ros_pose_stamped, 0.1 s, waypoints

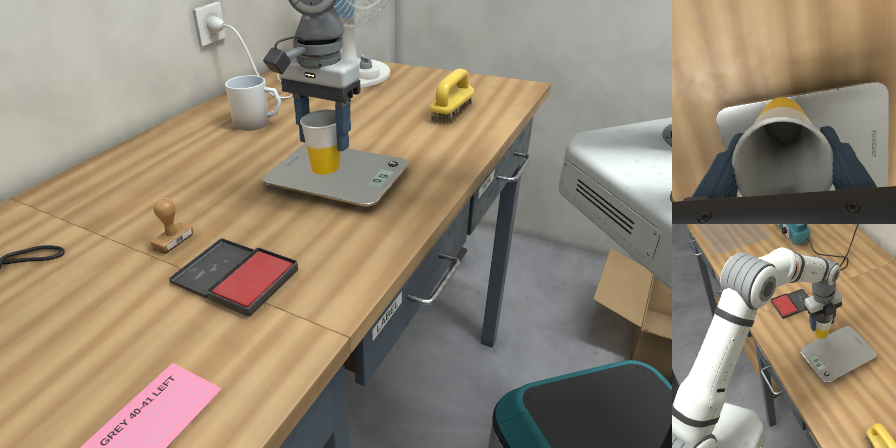R 231 579 114, 0 1 -100, 72 70 1, 60. Camera -535 716 472, 82 -16 -56, -23 -97 -6
pose: {position: {x: 0.2314, y: 0.5785, z: 0.1143}, orientation: {x: -0.388, y: -0.922, z: -0.005, w: 0.002}}
gripper: {position: 0.0596}

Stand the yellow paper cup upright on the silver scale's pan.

pose: {position: {x: 0.2955, y: 0.5656, z: 0.1064}, orientation: {x: -0.410, y: -0.912, z: -0.006, w: 0.000}}
gripper: {position: 0.0562}
